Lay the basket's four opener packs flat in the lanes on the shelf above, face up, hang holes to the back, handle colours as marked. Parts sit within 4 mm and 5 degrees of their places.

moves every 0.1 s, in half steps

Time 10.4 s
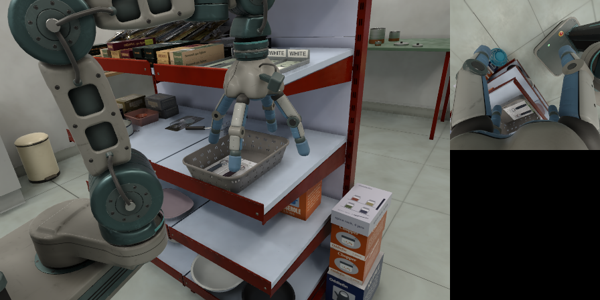C524 R510562392500600500411500546160t500407658i593500658m500593658r407500658e444502362

hold
R500496500
R500486500e500486500
R500470500e500468500
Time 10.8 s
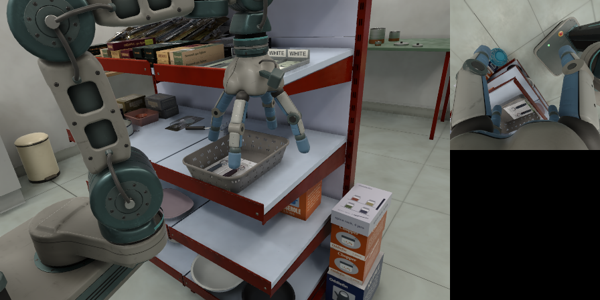C524 R510560392500600500411500546160t500407658i593500658m500593658r407500658e444501362

R500458500e500458500
R500450500e501458502
R500450500e501458502
R500456500e500458500
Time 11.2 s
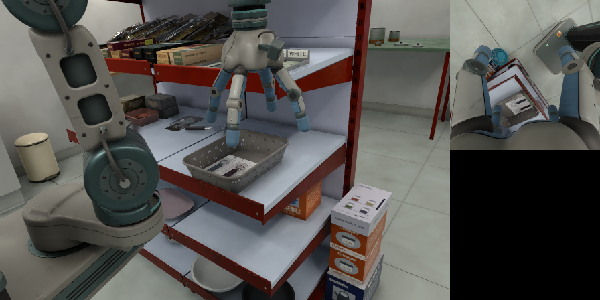C524 R510549392500600500411500546160t500407658i593500658m500593658r407500658e444492363

R500456500e500458500
R500458500e500458500
R500458500e500458500
R500460500e500458500
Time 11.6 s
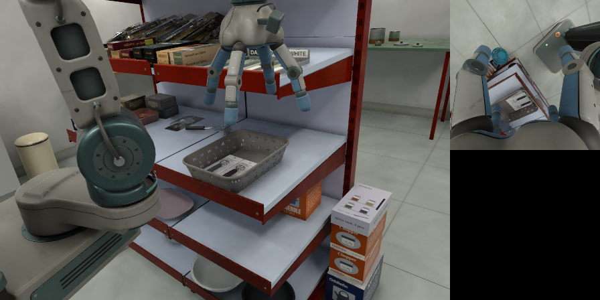C524 R510540391500600500411500546160t500407658i593500658m500593658r407500658e444483363

R500460500e500458500
R500460500e500458500
R500464500e499458498
R500476500e499462498
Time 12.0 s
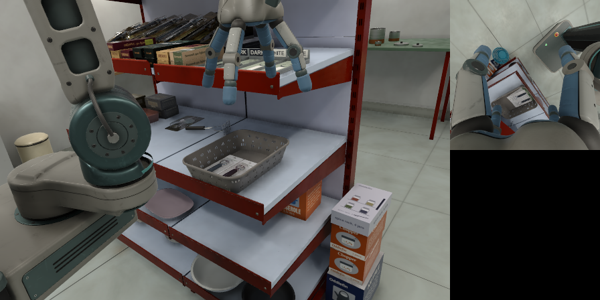C524 R510532391500600500411500546160t500407658i593500658m500593658r407500658e445474362

R498490501
hold
hold
hold
hold
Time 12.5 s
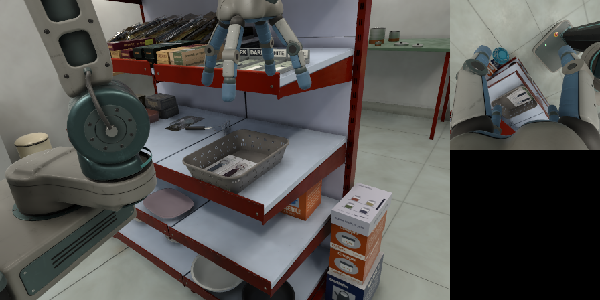C524 R510532392500600500411500546160t500407658i593500658m500593658r407500658e444472362

R496498510501498497500t500506500i494500500m500494500r506500500
R488500524504494494500t500512500i488500500m500488500r512500500
R477502544507488491500t500511500
R467502561508484488500t500511499i489500499m500489499r511500499
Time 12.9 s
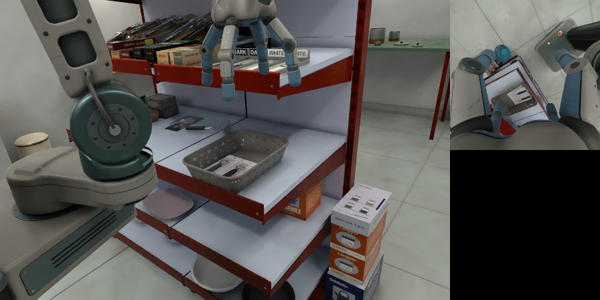C524 R508532397504600503409503541147t500417658i583500658m500583658r417500658e442472361

R459504579511480485500t500511500i489500500m500489500r511500500
R453506591512478482500t500511500i489500500m500489500r511500500
R450504594514476481500t500504501i495500501m500495501r505500501
R450504596514474481500t500513501i479500501m500479501r521500501
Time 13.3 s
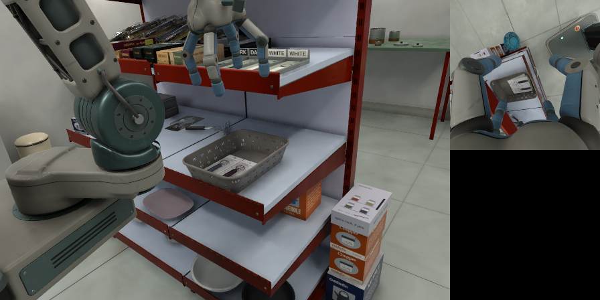C524 R498533416516598513404512527124t500429658i572500658m500572658r428500658e437476357

R450506596514474481500t500503500i496500500m500496500r504500500
R450506596514476481500t500514499i479500499m500479499r521500499e539524489
R450504594513476480500t500496499i506500499m500506499r494500499e558526500
R451504591513476480500e564524515
